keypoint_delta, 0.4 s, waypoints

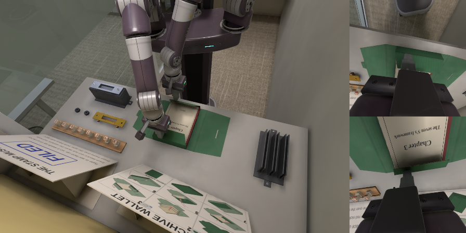R -130 662 352, -1 100 -1, 94 1 -35, 0. L -65 662 541, -1 100 -3, 93 0 -36, 0. Base. Camera 722, -9 83 55, 99 11 0

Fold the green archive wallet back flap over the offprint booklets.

R503516510496499488496499488 L497516493503499509503499509
